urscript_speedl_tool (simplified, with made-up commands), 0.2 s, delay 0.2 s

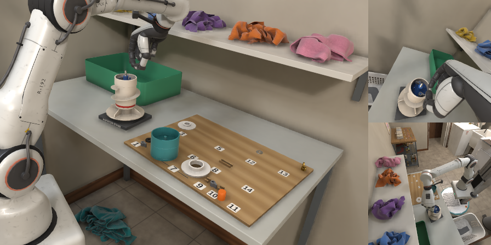R -152 358 1139, -19 98 -7, -47 -2 88, 0, tips 24 51 155, 25 83 157, 9 62 103, -14 57 92, -30 55 82. Base. Camera 572, 4 44 90, 100 -8 0

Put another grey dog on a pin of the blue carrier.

speedl(in_tool([-0.002, -0.033, -0.011, 0.00, 0.00, 0.00]), a=5)
rq_move(249)
set_thumb([0.000, -0.017, 0.000])
set_index([0.001, 0.018, 0.001])
set_middle([0.000, 0.000, 0.000])
set_ring([0.000, 0.000, 0.000])
set_little([0.000, 0.000, 0.000])
set_base([0.000, 0.000, 0.00])
